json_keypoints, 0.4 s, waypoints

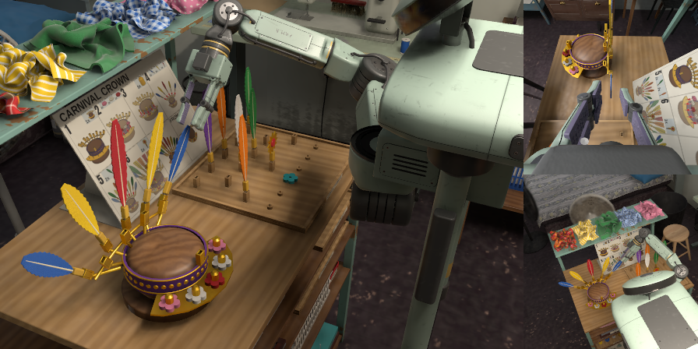R 680 -86 251, 2 71 -71, 100 -1 2, 30. Base. Camera 54 896 874, 35 -76 -56, -91 -42 1
{"arm": {"points": [677.8, -170.7, 335.8, 654.9, -85.7, 250.5, 704.9, -86.1, 251.3]}, "base": [0.0, 0.0, 0.000]}

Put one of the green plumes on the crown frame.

{"arm": {"points": [655.9, -302.8, 379.6, 636.5, -238.6, 277.0, 686.4, -239.2, 279.4]}}
